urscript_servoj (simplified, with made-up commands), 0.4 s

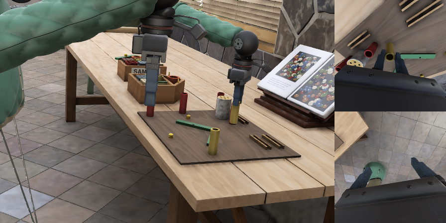R joints 102 78 -79 109 -80 110 -147, 639 -541 1076, 0 0 -100, 0 -100 0, 110. L joints 103 26 -107 76 104 -81 23, 933 100 896, 0 1 -100, -42 -91 0, 27. Torso joints 526. Camera 661 -1408 1310, 2 95 -30, 100 1 9
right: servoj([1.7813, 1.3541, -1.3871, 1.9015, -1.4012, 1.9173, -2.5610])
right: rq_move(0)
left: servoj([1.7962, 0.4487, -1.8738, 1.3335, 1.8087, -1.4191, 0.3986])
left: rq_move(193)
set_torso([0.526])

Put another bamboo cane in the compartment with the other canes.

right: servoj([1.7820, 1.3526, -1.3868, 1.9006, -1.4008, 1.9188, -2.5603])
left: servoj([1.8846, 0.5709, -1.8607, 1.4697, 1.8360, -1.4792, 0.4111])
left: rq_move(207)
set_torso([0.525])
